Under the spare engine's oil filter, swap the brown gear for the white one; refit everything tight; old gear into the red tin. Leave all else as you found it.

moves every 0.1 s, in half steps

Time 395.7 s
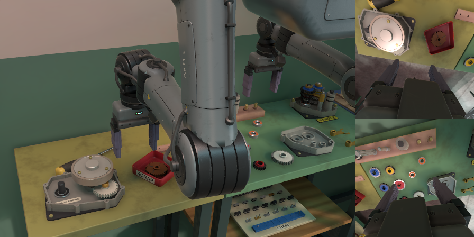C529 R569632532500600500591500541094e610585452 L478634446500600500591500542080e512579363

hold
hold
hold
hold
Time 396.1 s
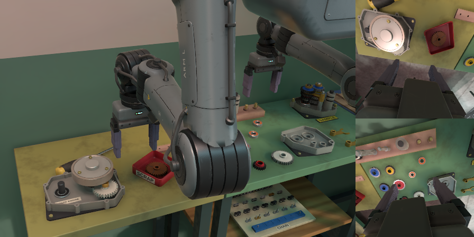C529 R569632532500600500591500541094e610585452 L478634446500600500591500542080e512579363

hold
hold
hold
hold
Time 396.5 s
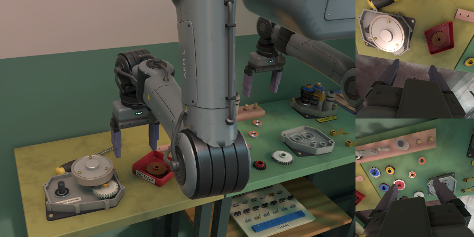C529 R569632532500600500591500541094e610585452 L478634446500600500591500542080e512579363

done
